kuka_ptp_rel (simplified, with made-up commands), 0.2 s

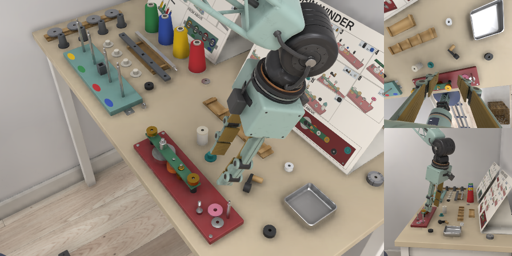R joints 32 48 79 6 71 -10, 732 -401 919, -22 25 -94, -43 -89 -14, 65. Torso joints 57. Camera 358 -846 1602, 39 59 -71, 83 -56 -1

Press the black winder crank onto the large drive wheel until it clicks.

PTP_REL {A1 0.22, A2 1.55, A3 -2.72, A4 0.52, A5 2.88, A6 -13.89}
